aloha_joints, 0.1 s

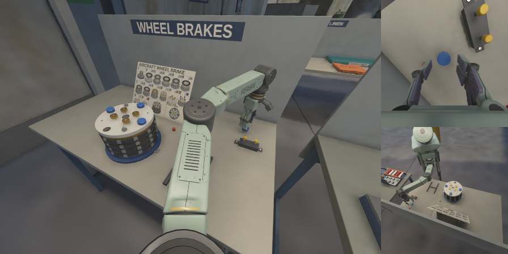R joints 8 102 89 55 81 98 87, 759 -384 68, 0 1 -100, -50 87 1, 56. Torso joints 621. Base. Head -8 40. Camera 240 -12 510, 76 -10 -64, -13 -99 0
[0.135, 1.774, 1.555, 0.963, 1.411, 1.707, 1.512, 0.47, 0.621, 0.000, 0.000, 0.000, -0.135, 0.699]

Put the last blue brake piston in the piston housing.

[0.136, 1.772, 1.556, 0.964, 1.415, 1.699, 1.510, 0.47, 0.621, 0.000, 0.000, 0.000, -0.135, 0.699]
